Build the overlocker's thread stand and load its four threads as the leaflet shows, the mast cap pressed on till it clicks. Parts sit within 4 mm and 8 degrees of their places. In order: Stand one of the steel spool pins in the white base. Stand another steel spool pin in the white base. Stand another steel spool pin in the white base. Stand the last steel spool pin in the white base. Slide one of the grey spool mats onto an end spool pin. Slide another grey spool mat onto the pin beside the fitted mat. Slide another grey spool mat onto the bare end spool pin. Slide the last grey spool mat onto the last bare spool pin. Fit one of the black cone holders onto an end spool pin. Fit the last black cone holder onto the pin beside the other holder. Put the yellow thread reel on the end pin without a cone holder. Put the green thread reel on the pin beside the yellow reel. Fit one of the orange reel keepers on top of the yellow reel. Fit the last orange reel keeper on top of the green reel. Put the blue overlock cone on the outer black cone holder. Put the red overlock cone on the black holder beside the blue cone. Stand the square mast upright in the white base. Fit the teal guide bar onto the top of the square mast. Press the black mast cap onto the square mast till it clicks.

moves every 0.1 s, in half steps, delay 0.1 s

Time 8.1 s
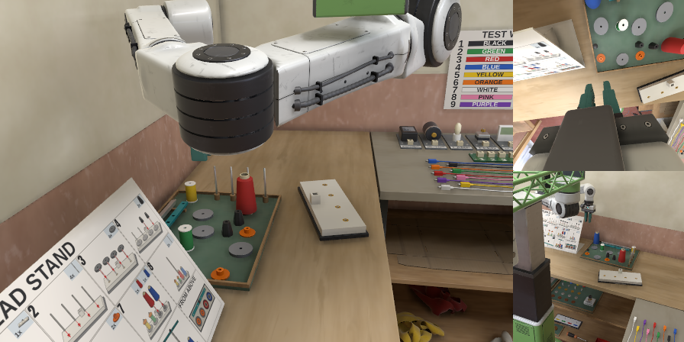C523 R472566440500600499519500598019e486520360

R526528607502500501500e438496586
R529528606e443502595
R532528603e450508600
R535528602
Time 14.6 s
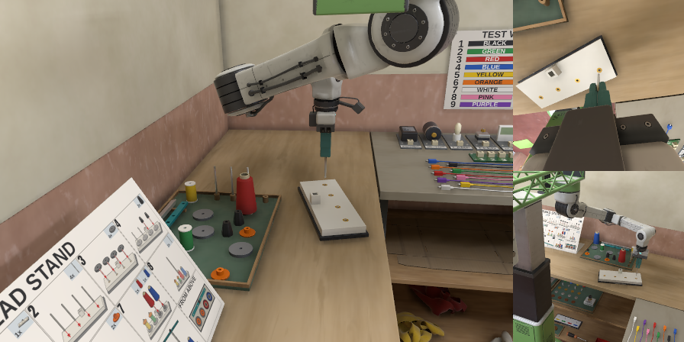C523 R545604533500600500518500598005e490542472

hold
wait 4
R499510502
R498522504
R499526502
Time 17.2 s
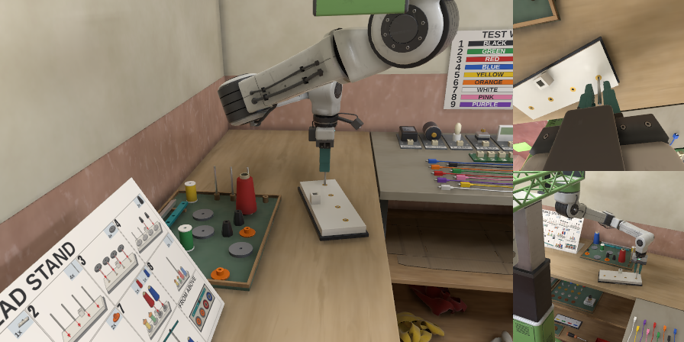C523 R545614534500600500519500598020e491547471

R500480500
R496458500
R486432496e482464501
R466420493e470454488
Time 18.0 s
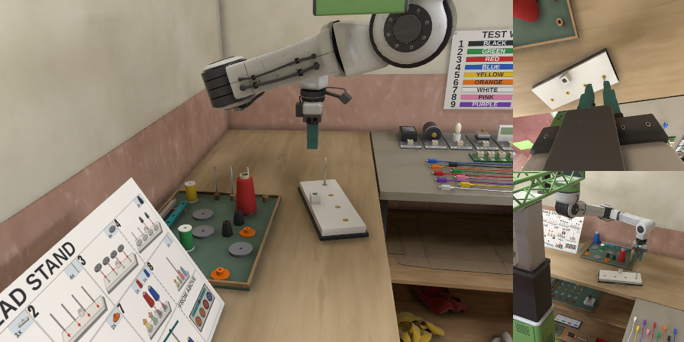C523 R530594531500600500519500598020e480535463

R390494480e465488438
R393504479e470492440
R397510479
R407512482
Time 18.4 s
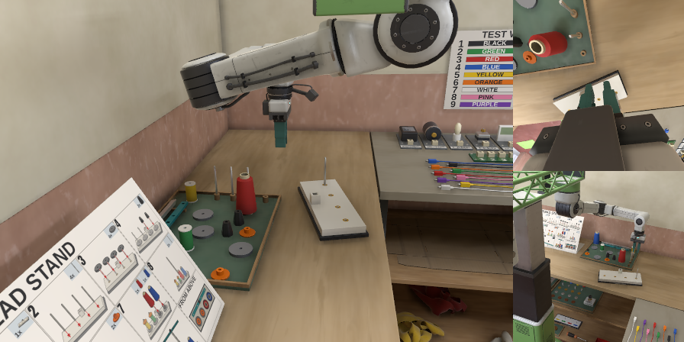C523 R508593527500600500518500598020e474533450

R419514485
R435518488
R451522491
R469522495
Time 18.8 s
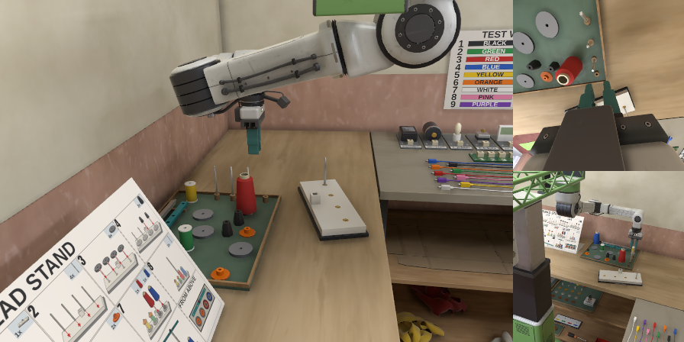C523 R492597524500600500518500598020e472535443

R484518497
R495512497
hold
hold
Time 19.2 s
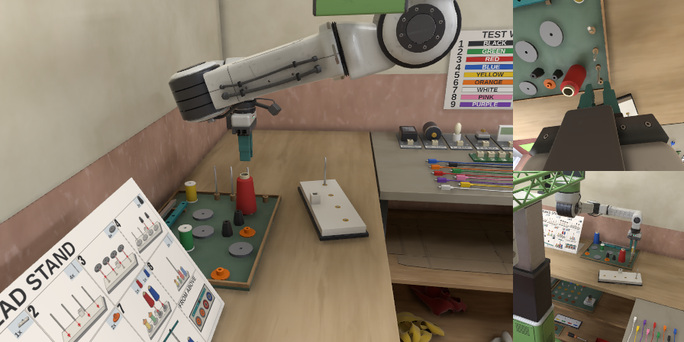C523 R489600523500600500518500598020e472536442

hold
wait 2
R502508501e500496504
R504520502
R504538502
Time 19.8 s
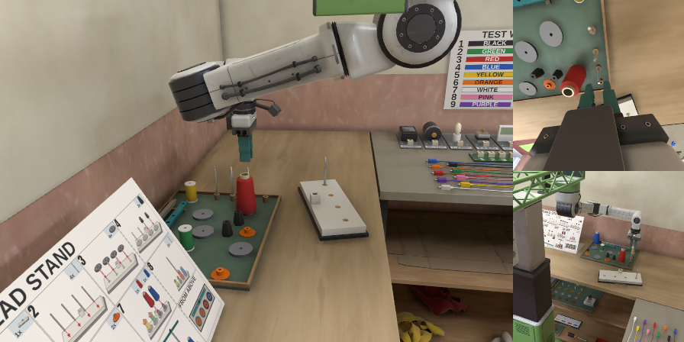C523 R489601523500600500518500598020e473536443

R502552501
R500554500
R500546500
R500530500
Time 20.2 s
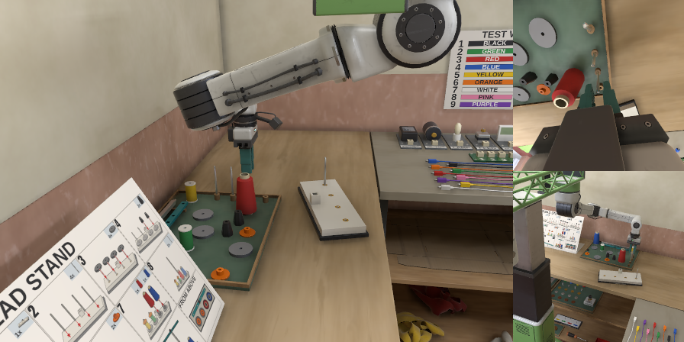C523 R489611524500600500518500598020e475542443

R501518498
R500508500
hold
hold
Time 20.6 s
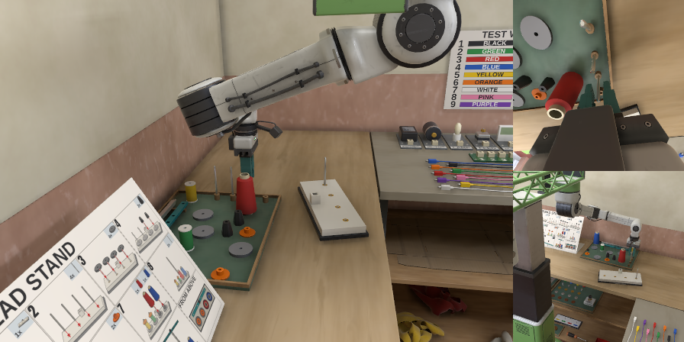C523 R489615524500600500518500598020e475543443

hold
R501500498500498500480
hold
R500500500500500500500
hold
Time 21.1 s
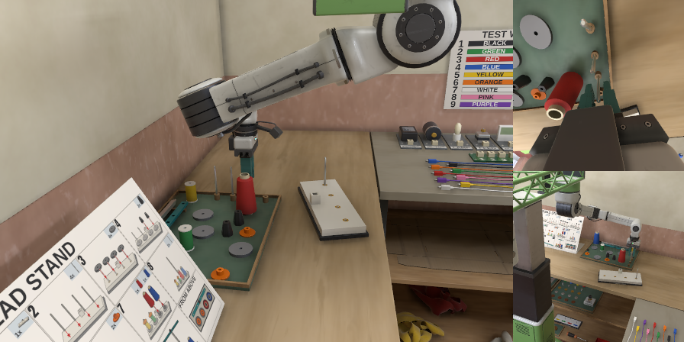C523 R489615524500600500518500598012e475544443

hold
hold
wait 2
R500492500
R500480500e494484499
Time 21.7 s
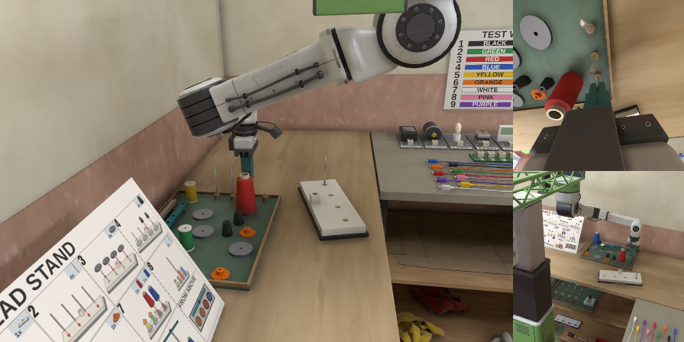C523 R489615524500600500518500598005e475543443

R505466498
R514452498
R540450494
R570456491e497486507
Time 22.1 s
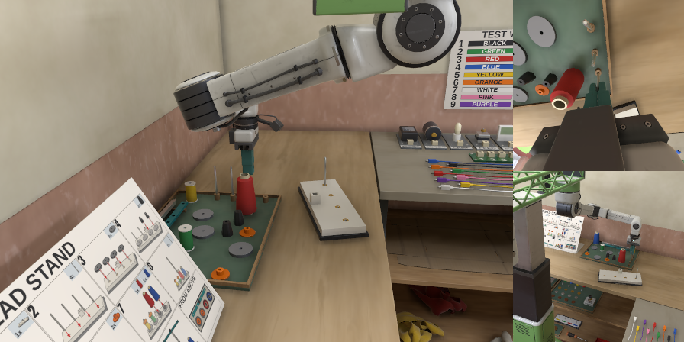C523 R491607523500600500518500598005e474539443

R595468489e501492516
R605478487e507500523
R608484486e513508530
R609488484e515510533
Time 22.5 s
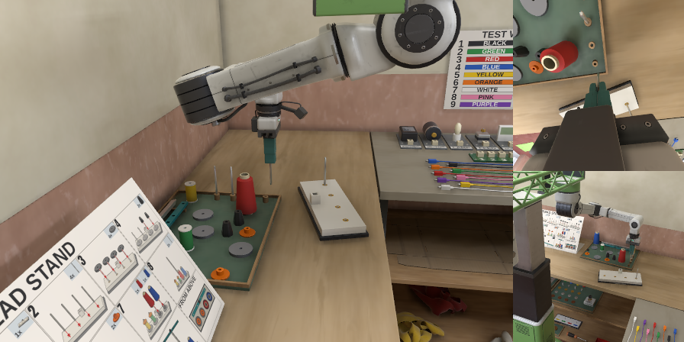C523 R511601521500600500518500598005e475539447

R606492485e521512540
R601496487e524514544
R592500487e525516542
R580504488e525516538
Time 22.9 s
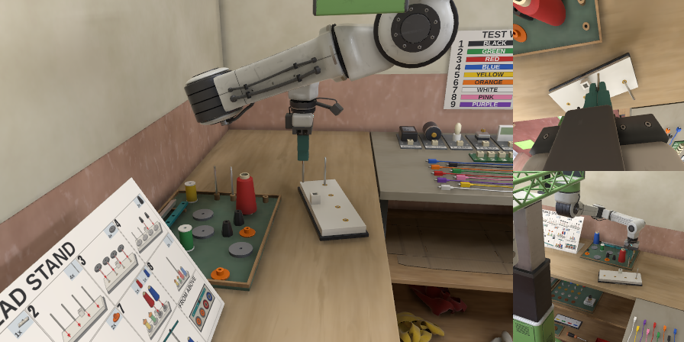C523 R530600518500600500518500598005e478541454

R563510492
R549516494
R533518495
R517516497
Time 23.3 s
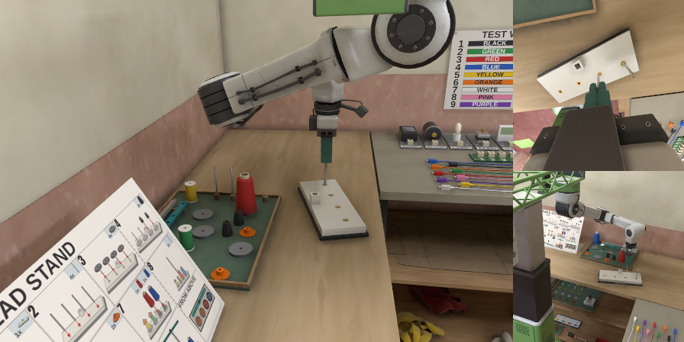C523 R545602516500600500518500598005e484545461

R504510500
hold
R500500500
hold
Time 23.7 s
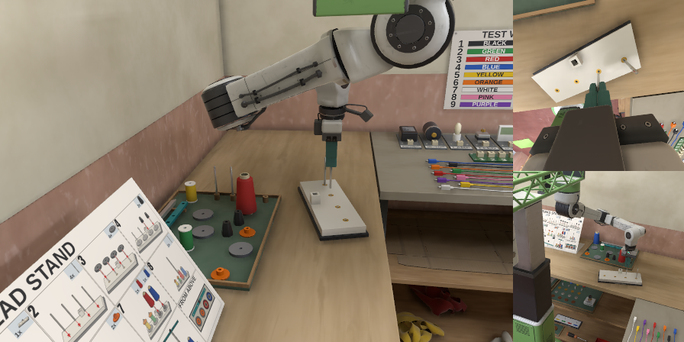C523 R546604516500600500518500598005e484546461

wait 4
R502510501
R504520502
R504526500
R503524499
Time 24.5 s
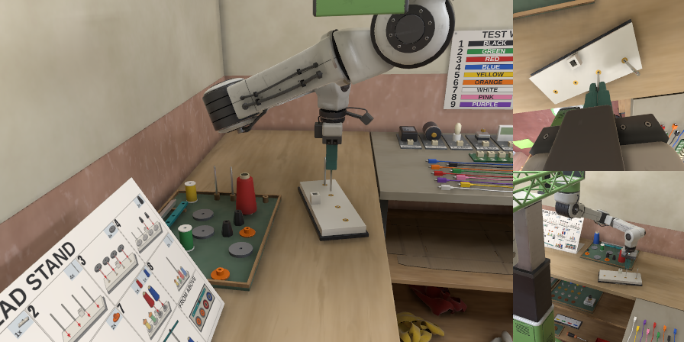C523 R546608516500600500518500598005e485548461

R500524500e502506496
R500524500
R500522500
R500518500
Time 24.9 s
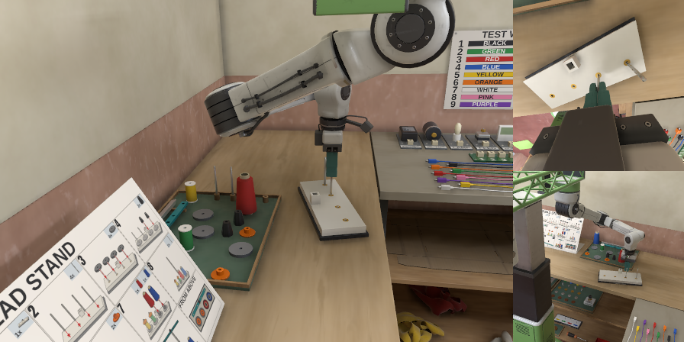C523 R546612516500600500518500598005e485549460

R500510500
hold
hold
R500500500500500500515
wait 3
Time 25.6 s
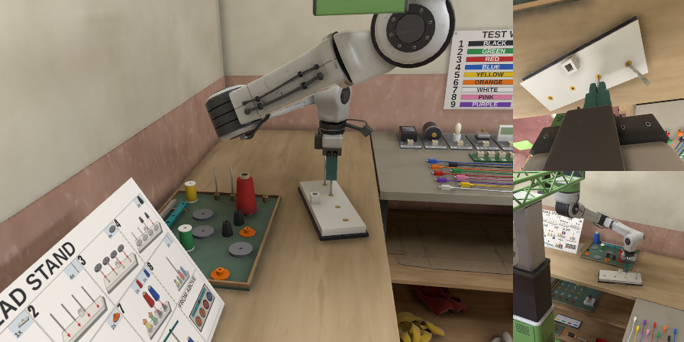C523 R546614516500600500518500598005e486550460

hold
hold
R500498500
R500488500
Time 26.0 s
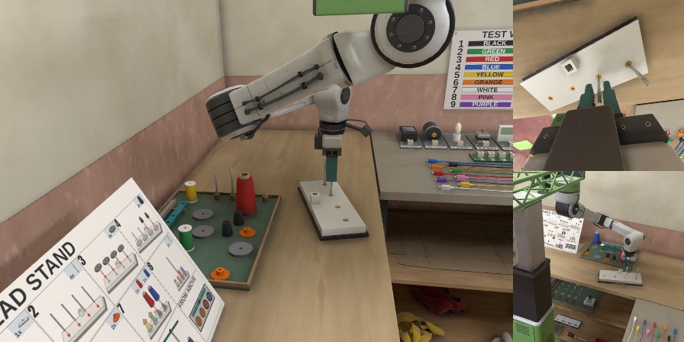C523 R546614516500600500518500598020e486550460

R498470499
R490446502
R476426504e478456501
R448422507
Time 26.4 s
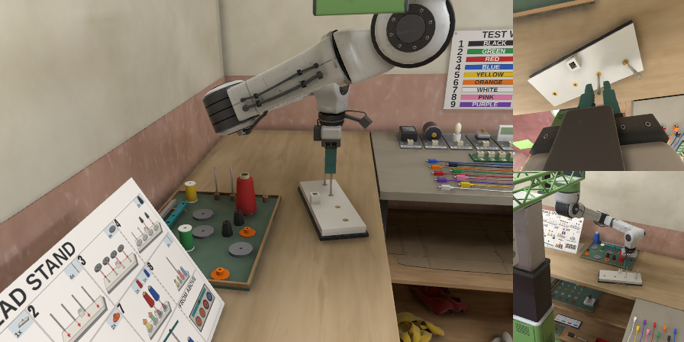C523 R544604517500600500518500598020e483545460

R422432511
R404452513
R396468516e469466457
R391484516e473470459
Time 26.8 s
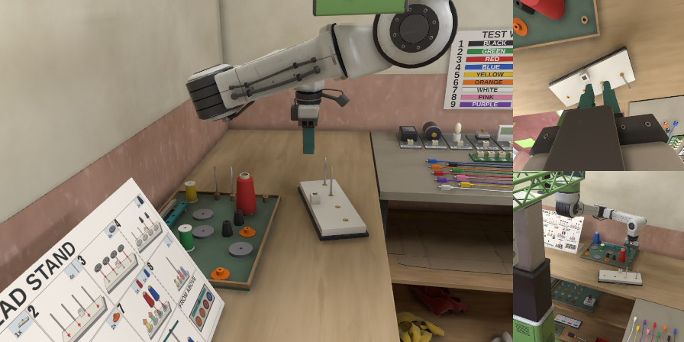C523 R525593519500600500518500598020e476537453

R390494515e478478461
R387502516e483486466
R389504517e487486472
R394508515
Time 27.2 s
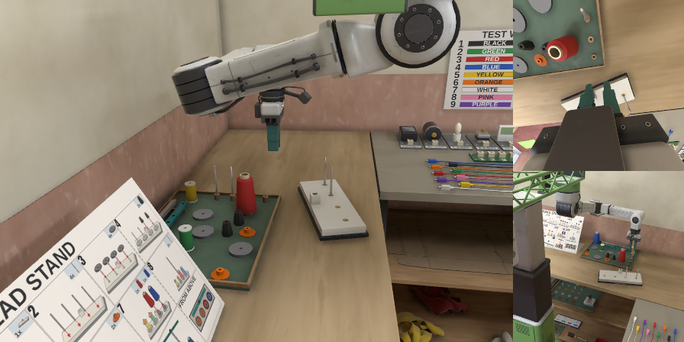C523 R502593523501600500518500598020e473533446

R399510513
R413514513
R426516512
R443520509
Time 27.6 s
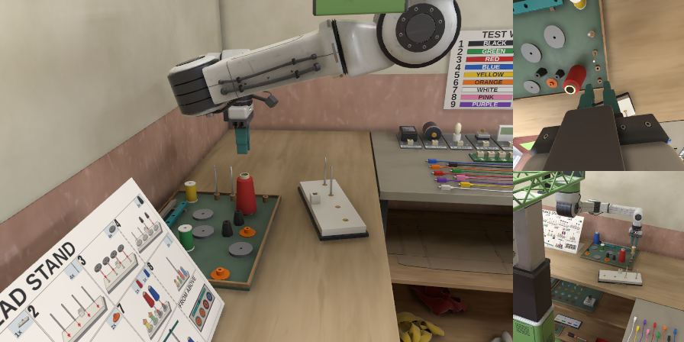C523 R483596525501600500518500598020e472534444

R458520505
R477518503e500500500
R490514502
R497508501
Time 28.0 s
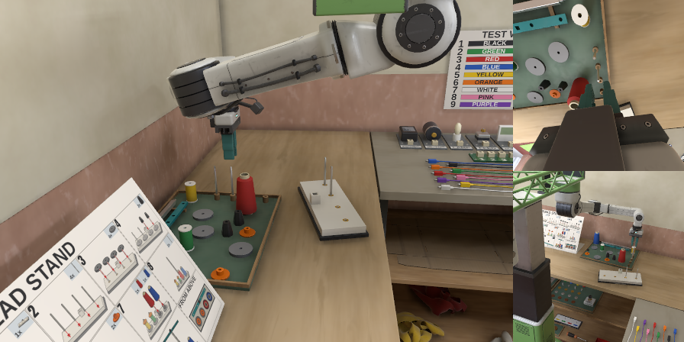C523 R477599526500600500518500598020e472534444

hold
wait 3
R500508500
R500520500
R501538498
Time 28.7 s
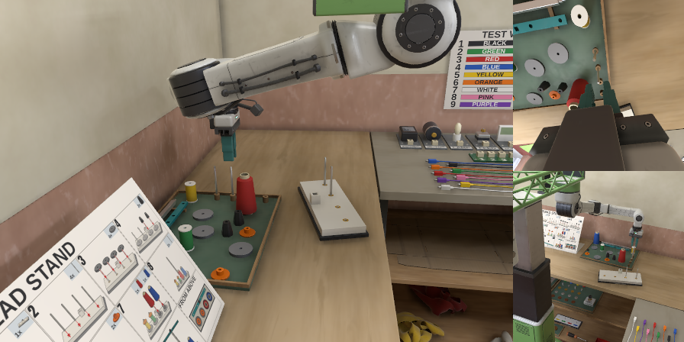C523 R477601526500600500518500598020e473535444

R501552498
R500554500
R502546501
R500530500
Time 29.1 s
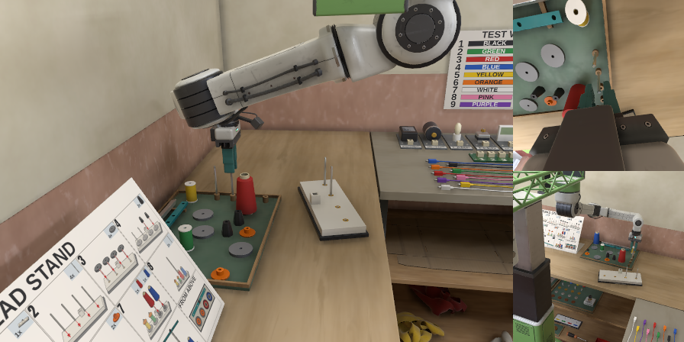C523 R477611526500600500518500598020e475541445

R503518499
R500508500
Re497494501
hold
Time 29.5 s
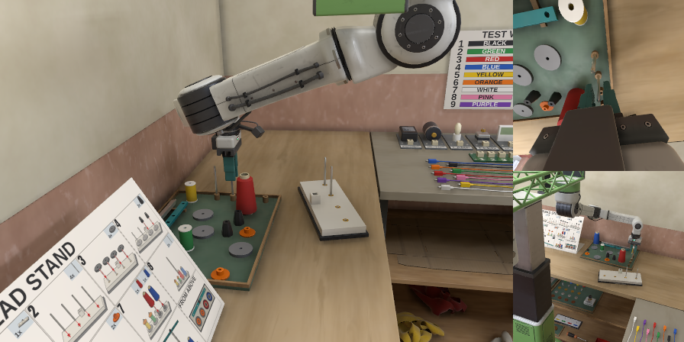C523 R477615526500600500518500598020e475542445

hold
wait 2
R500500500500500500480
hold
hold
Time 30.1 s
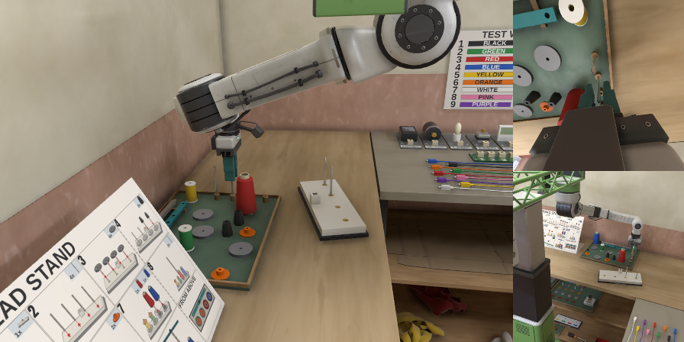C523 R477615526500600500518500598020e475542445

hold
hold
hold
hold
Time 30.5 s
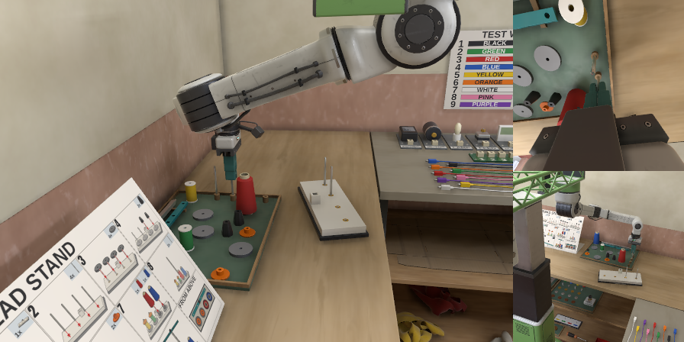C523 R477615526500600500518500598005e475542445

hold
R501492498
R500480500
R506464496
R518452490
R540450474
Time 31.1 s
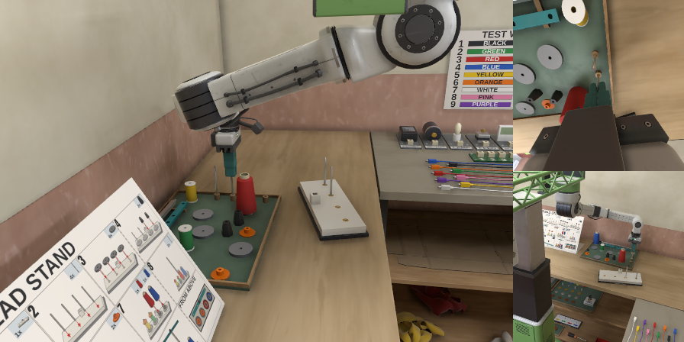C523 R478610526500600500518500598005e474539443

R566460458e487488466
R585472444e491498463
R594480440e493502464
R596488439e496508470
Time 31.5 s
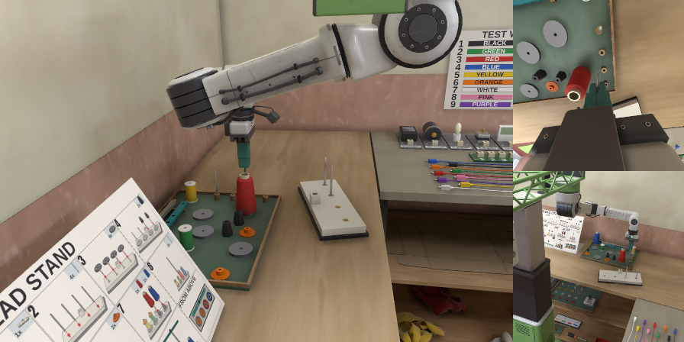C523 R492602517500600500518500598005e471538436

R596490439e500512476
R597492437e502514481
R597494437e505516489
R596494439e506518496
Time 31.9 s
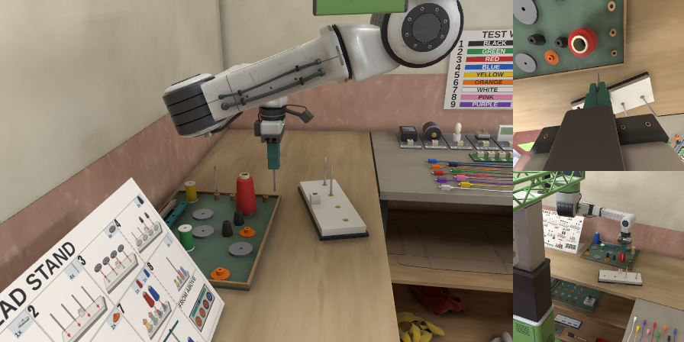C523 R510600505500600500518500598005e471540432

R596494439e509522504
R596496440e512524512
R593500441e513526519
R584504446
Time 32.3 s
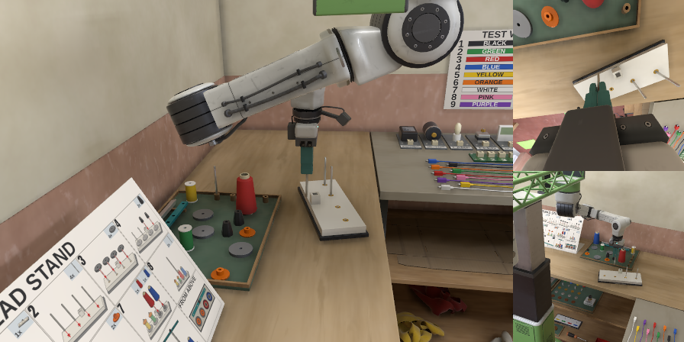C523 R532599491500600500518500598005e474545433

R572508454
R557510462
R546514473
R531516481
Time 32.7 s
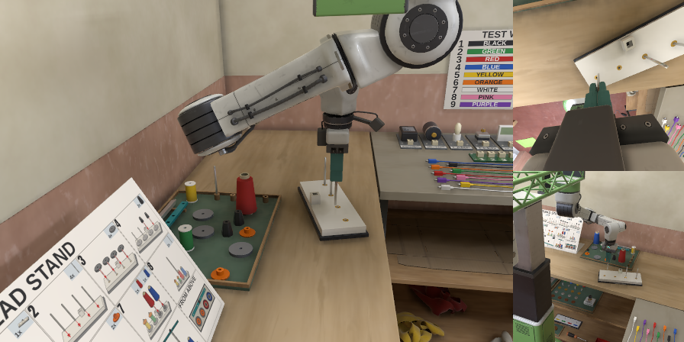C523 R546601482500600500518500598005e478552437

R516514490
R506510496
hold
hold
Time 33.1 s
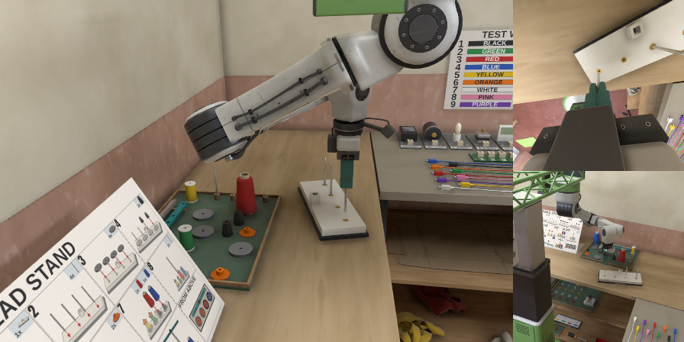C523 R549604480500600500518500598005e479554437

hold
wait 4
R503512499e499498502
R503522499
R503526499
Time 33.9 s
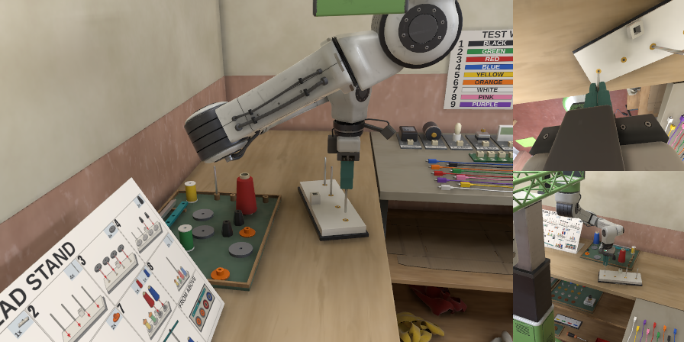C523 R549606480500600500518500598005e479554437

R502524501
R502524501
R500524500
R500524500
